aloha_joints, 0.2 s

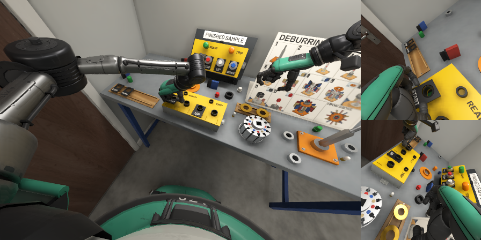R joints 87 62 -78 83 115 -69 -53, 542 -274 143, 0 1 -100, 36 93 1, 32, tips 16 15 109, 16 79 109, 6 44 74, -10 41 65, -22 39 59. L joints 93 25 -99 98 62 -110 145, 496 109 72, 7 -1 -100, -30 -95 -1, 24, tips 16 -20 107, 16 -74 108, 6 -45 62, -10 -42 56, -22 -42 51. Torso joints 263. Base. Head 9 49. Camera 122 11 465, 56 10 -82, 15 -99 -2
[1.619, 0.436, -1.722, 1.708, 1.075, -1.915, 2.533, 0.25, 0.016, -0.020, 0.107, 0.016, -0.074, 0.108, 0.006, -0.045, 0.062, -0.010, -0.042, 0.056, -0.022, -0.042, 0.051, 1.515, 1.087, -1.365, 1.457, 1.999, -1.203, -0.931, 0.33, 0.016, 0.015, 0.109, 0.016, 0.079, 0.109, 0.006, 0.044, 0.074, -0.010, 0.041, 0.065, -0.022, 0.039, 0.059, 0.263, 0.000, 0.000, 0.000, 0.149, 0.859]

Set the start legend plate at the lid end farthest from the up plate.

[1.618, 0.506, -1.759, 1.856, 0.949, -1.849, 2.674, 0.09, 0.016, -0.025, 0.105, 0.017, -0.068, 0.107, 0.006, -0.045, 0.062, -0.010, -0.042, 0.056, -0.021, -0.042, 0.051, 1.515, 1.086, -1.365, 1.455, 2.000, -1.204, -0.932, 0.33, 0.015, 0.015, 0.108, 0.016, 0.079, 0.109, 0.006, 0.044, 0.074, -0.010, 0.041, 0.066, -0.022, 0.039, 0.060, 0.262, 0.000, 0.000, 0.000, 0.148, 0.857]
